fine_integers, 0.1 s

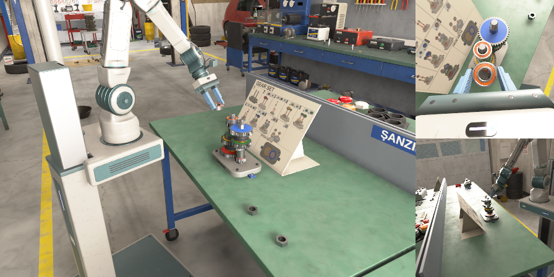R 404 -181 234, 13 -55 -82, -97 -23 0, 51. Base. Camera -401 -1052 644, 59 68 -43, 75 -66 -2
40388,-18085,23375,21155,-16659,6563,5117,0,0,0

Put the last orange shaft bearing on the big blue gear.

40314,-23488,24265,21123,-16634,6609,4030,20,0,-3
